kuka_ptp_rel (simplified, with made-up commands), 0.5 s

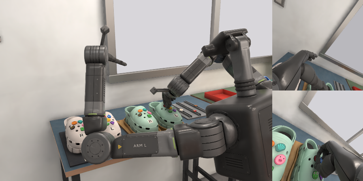R joints 145 3 -111 111 79 -100 130, 500 -22 113, 29 -21 -93, 80 -48 36, 0, tips 17 41 106, 20 50 107, 7 44 68, -10 41 60, -22 40 55. L joints 90 47 -14 99 82 -82 76, 565 232 357, 21 -90 -38, -98 -21 -3, 96, tips 15 12 123, 21 -106 124, 4 -106 125, -13 -107 122, -28 -104 102. Torso joints 123. Base. Camera -279 761 509, 76 -58 -27, -61 -79 -3

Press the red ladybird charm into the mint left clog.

R: PTP_REL {A1 -2.37, A2 -0.27, A3 -2.09, A4 -0.10, A5 -2.24, A6 0.63, A7 1.89}
R: GRIP(0.2)
R: SET_middle({middle_x 0.0, middle_y -0.4, middle_z -2.8})
R: SET_ring({ring_x 0.1, ring_y 1.8, ring_z -2.5})
R: SET_little({little_x -0.5, little_y 0.4, little_z -2.7})
L: PTP_REL {A1 0.27, A2 -0.34, A3 -0.35, A4 -0.49, A5 -0.27, A6 0.03, A7 -0.19}
